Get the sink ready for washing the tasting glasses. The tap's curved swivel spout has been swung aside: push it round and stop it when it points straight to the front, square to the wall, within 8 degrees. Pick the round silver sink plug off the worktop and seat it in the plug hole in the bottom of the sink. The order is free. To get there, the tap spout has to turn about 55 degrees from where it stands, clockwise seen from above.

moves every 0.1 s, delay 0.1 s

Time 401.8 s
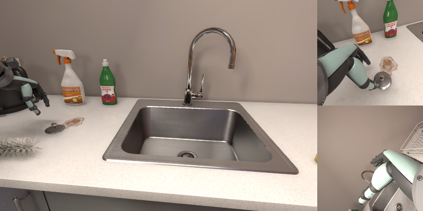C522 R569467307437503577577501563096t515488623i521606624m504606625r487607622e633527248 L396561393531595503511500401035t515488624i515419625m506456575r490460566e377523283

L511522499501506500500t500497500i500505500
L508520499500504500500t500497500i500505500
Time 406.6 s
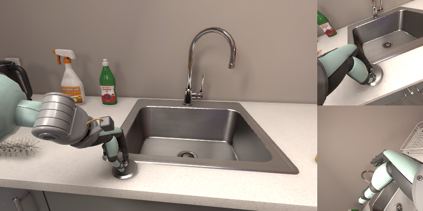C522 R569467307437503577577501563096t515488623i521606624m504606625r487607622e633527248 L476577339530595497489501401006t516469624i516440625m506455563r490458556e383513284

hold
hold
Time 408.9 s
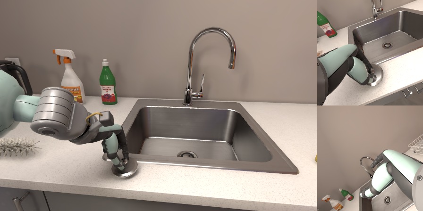C522 R551485313429529564564488576049t515503625i515590625m506544574r490540566e630528257 L476573339530595497489500401010t515472624i516438625m506455563r490458556e382511282

R466529511494491485500t500515499i501484499m500500498r500500498 L480461502500498497500t500512500i500487500m500501507r500502506
R466530512494491486500t500501500i500498500m500499500r501500500 L468467505501495494500t500512500i500487500m500501505r500502508
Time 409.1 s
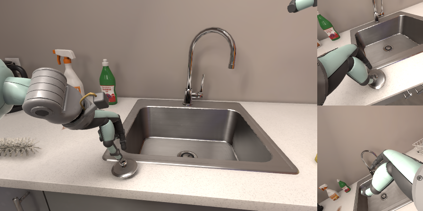C522 R544492316429540558557485581041t515508625i515584625m506544574r490540566e627528261 L474565339531595497489500401015t515475624i515434625m506455563r490458556e381509279

R465530512494491486500t500502500i500497500m500500501r500500501 L458479506500494491500t500511500i500489500m500500506
R465529512494491485500t500496500i500506500m500500501r500500501 L452487507500493490500t500507500i500493500m500500506r500500504
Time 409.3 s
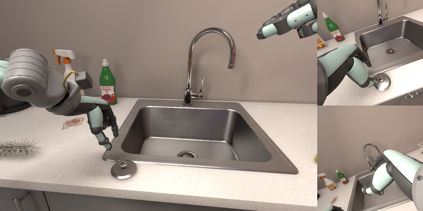C522 R536499319430550551550483585030t515515624i516576625m506544573r490540565e623528267 L468557341535594499493501400027t515482624i515425626m506456568r490460561e375512274

R466529512495491485500i500503500 L450492507500492489500t500503500i500496500e476531478
R466530512495491486500 L450493507500492489500r500500502e480529478
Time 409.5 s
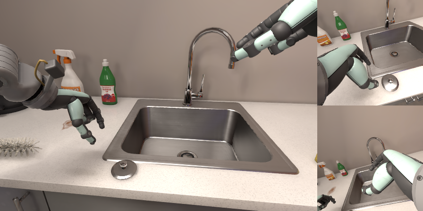C522 R529506321433560543541482589035t515512624i515580625m506543574r490540566e619527272 L458554343542591500498501400035t515488624i515420626m506456571r490460564e368519268

R466530511494491486500 L450493507500492489500e484528480
R466530512494491486500 L450494507500492490500m500500501
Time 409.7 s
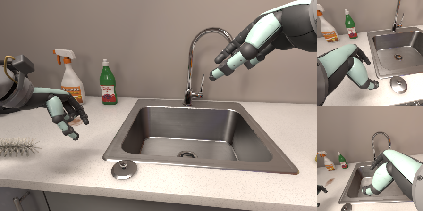C522 R521514324437569536533481592037t515511624i515582625m506544574r490540566e614527278 L447552345550587503504501400036t515489624i515418626m506457574r490460565e363527261

R465530512494491486500 L451494507501492490500
R465530512495491485500 L454494506500492490500
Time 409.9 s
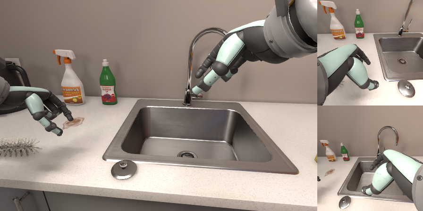C522 R514521327443577529524482595037t515511624i515582625m506544574r490540566e608527283 L436551347556582507511501401036t515489624i515418626m506457574r490460566e359534255

R465530511495491485500 L463495504500494492500
R465530511495491486500 L474496502500496495500
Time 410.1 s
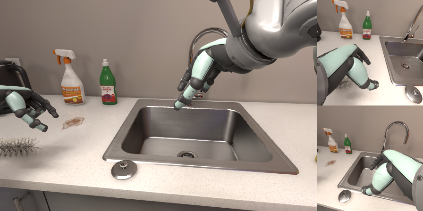C522 R507528329451584521516484598037t515511624i515582625m506544574r490540566e601526288 L426550349562578511517500401036t515489624i515418625m506457574r490460566e357541251

R465530512494491486500 L487497501
R466530512494491486500 L497499500500499499500
